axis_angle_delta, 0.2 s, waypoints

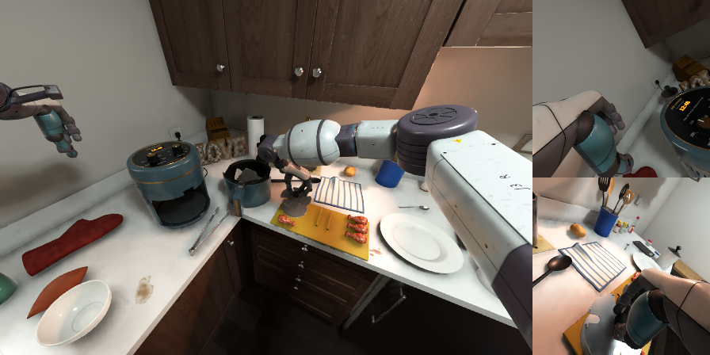R 754 -135 1021, 0 0 -100, -12 -99 0, 19, tips 21 37 153, 34 73 154, 9 79 154. L 600 550 1330, 21 13 -97, -82 -51 -25, 49, tips 22 -23 153, 30 -93 154, 6 -93 154. Base. Head 0 36. Camera 140 0 1546, 81 0 -59, 0 -100 0

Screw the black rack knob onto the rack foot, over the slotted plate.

right position: -0.1 0.1 0.0; rotation: 0.00 0.00 1.00 23.5; gripper: 2.3; thumb: 0.0 -0.3 0.0; index: 0.0 0.3 0.0; middle: 0.0 0.3 0.0
left position: -0.1 0.0 0.0; rotation: 0.07 -0.64 0.77 0.1; gripper: 4.9; thumb: 0.0 0.0 0.0; index: 0.0 0.0 0.0; middle: 0.0 0.0 0.0
base: 0.0 0.0 0.0
